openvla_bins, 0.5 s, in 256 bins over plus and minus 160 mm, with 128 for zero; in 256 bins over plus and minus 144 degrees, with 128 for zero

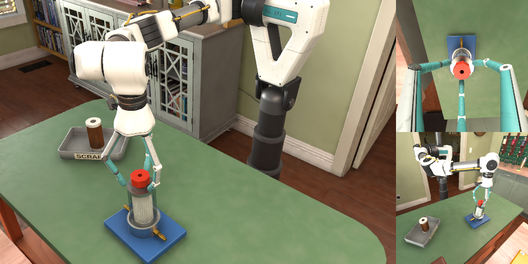R -135 110 825, -2 82 57, 96 -14 23, 61, tips 0 -37 199, 31 19 199, -33 17 199. Camera 744, 2 -83 -56

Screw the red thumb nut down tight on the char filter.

128 125 126 128 128 128 109 128 128 128 127 127 129 128 128 128
